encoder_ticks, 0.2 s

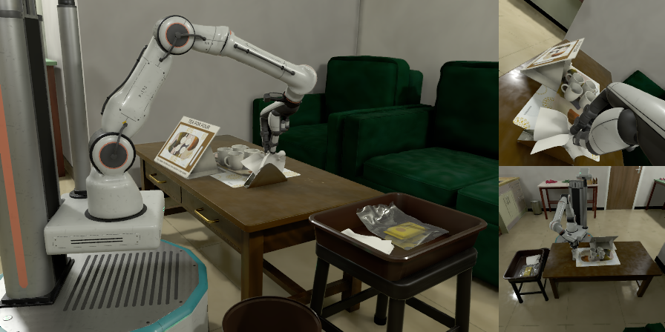R joints -13 24 89 16 91 -136, 554 266 130, -2 7 -100, -31 95 7, 0, tips 19 59 177, 34 72 178, 9 74 179, -15 61 80, -31 59 73. Torso joints 65. Base. Camera 272 -1232 490, 13 95 -27, 99 -13 1
1902,2326,3057,2226,3079,496,0,19,59,177,34,72,178,9,74,179,-15,61,80,-31,59,73,65,0,0,2048

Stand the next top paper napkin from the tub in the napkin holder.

1902,2317,3075,2237,3050,512,1,22,74,172,32,65,176,8,66,175,-14,61,80,-30,59,73,65,0,0,2048
